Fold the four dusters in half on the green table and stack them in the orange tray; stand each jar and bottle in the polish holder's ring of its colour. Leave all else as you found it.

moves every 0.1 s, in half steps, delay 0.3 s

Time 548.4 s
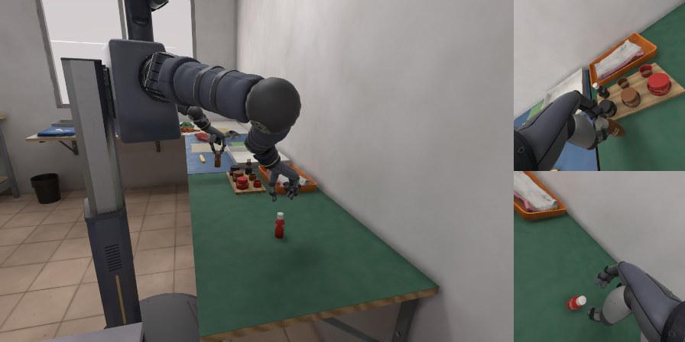C519 R521591451500600500590500543044t515518624i523576625m506577626r490540566l479539560e505511365 L456590582500600500410500457012t514469624i524440626m506444625r490457556l478458551e363511596

L577498492
L571498494
L561498495
L552498494e552502499
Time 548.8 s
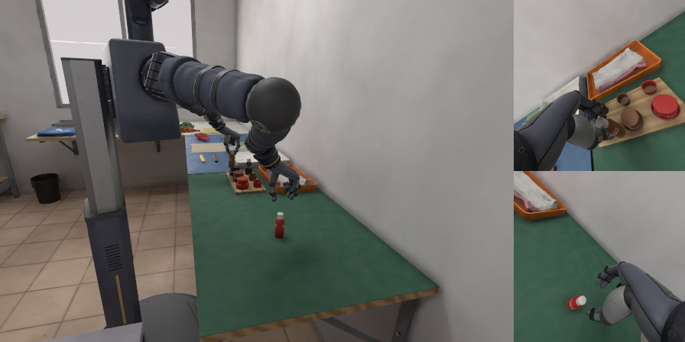C519 R521591451500600500590500543044t515518624i523576625m506577626r490540566l479539560e505511365 L474590580500600499410500457012t515469624i524440626m506444625r490457556l478458551e380515598

L545500494
L541504497
L536512498
L532516498
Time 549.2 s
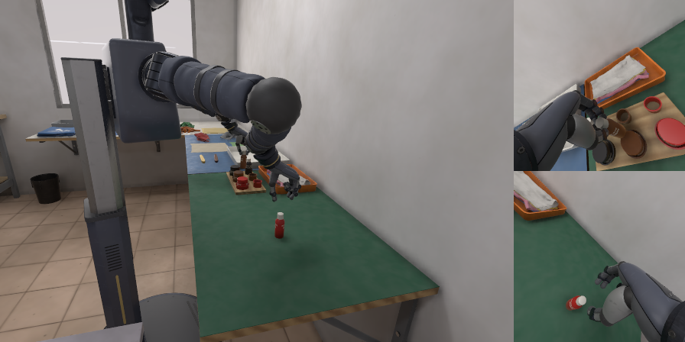C519 R521591451500600500590500543044t515518624i523576625m506577626r490540566l479539560e505511365 L485590579500600500410500457012t515469624i524440626m506444625r490457556l478458551e392516598

L524518498
L517516499
L510514499
L502514501
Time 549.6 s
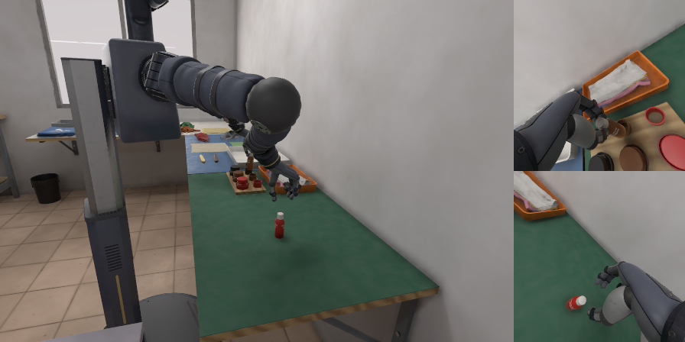C519 R521592451500600500590500543044t515518624i523576625m506577626r490540566l479539560e505511365 L493593579500600500410500457012t515469624i524440626m506444625r490457556l478458551e399519596

L500512500
L500510500
L500510500
hold
